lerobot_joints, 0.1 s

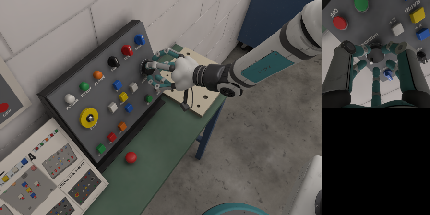R joints 20 25 130 147 46 -165, 659 -112 220, 92 8 -38, 38 2 93, 48, tips 0 -32 146, 30 -10 146, 19 26 146, -19 26 146, -30 -10 146. Torso joints 774. Base. Camera 335 341 831, 31 -47 -83, -81 -59 4
{"j1.pos": 20.1, "j2.pos": 24.9, "j3.pos": 130.3, "j4.pos": 146.6, "j5.pos": 46.1, "j6.pos": -164.8, "grip.pos": 30, "thumb_x.pos": 0.0, "thumb_y.pos": -32.2, "thumb_z.pos": 146.0, "index_x.pos": 30.3, "index_y.pos": -10.1, "index_z.pos": 146.3, "middle_x.pos": 18.9, "middle_y.pos": 25.7, "middle_z.pos": 146.5, "ring_x.pos": -19.0, "ring_y.pos": 25.8, "ring_z.pos": 145.9, "little_x.pos": -30.5, "little_y.pos": -10.0, "little_z.pos": 146.2, "t1.pos": 774.1, "forward.pos": 0.0, "left.pos": 0.0, "turn_left.pos": 0.0}

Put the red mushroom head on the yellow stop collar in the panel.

{"j1.pos": 21.7, "j2.pos": 17.3, "j3.pos": 135.1, "j4.pos": 137.9, "j5.pos": 40.4, "j6.pos": -160.8, "grip.pos": 30, "thumb_x.pos": 0.0, "thumb_y.pos": -31.2, "thumb_z.pos": 146.0, "index_x.pos": 28.3, "index_y.pos": -9.1, "index_z.pos": 146.3, "middle_x.pos": 17.9, "middle_y.pos": 23.7, "middle_z.pos": 146.5, "ring_x.pos": -18.0, "ring_y.pos": 25.8, "ring_z.pos": 145.9, "little_x.pos": -29.5, "little_y.pos": -9.0, "little_z.pos": 146.2, "t1.pos": 774.1, "forward.pos": 0.0, "left.pos": -0.2, "turn_left.pos": 0.0}
